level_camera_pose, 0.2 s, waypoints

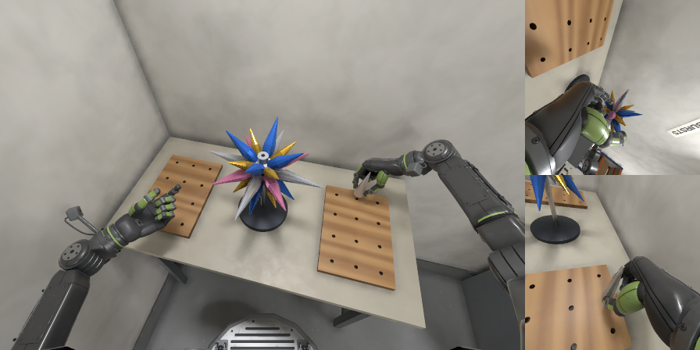R 309 608 420, -27 93 -23, -64 1 77, 11, tips 15 29 124, 16 65 125, 7 44 71, -9 41 63, -21 39 57. L -229 469 318, 72 -60 35, -28 -71 -64, 40, tips 15 -9 124, 15 -84 125, 7 -43 74, -10 -40 66, -22 -39 59. Base. Head 0 52. Camera 1417, 0 79 61, 100 0 0
R577652355473593477436501577011t500500500i500500500m500500500r500500500l500500500 L443617330572440535472429436040t500500500i500500500m500500500r500500500l500500500 B500500500 E500500

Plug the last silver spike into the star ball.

R575639355472593476436500577000t501512497i502489497m500500499r499500498l501500499 L443617330572440535472428436040t500499500m500500499
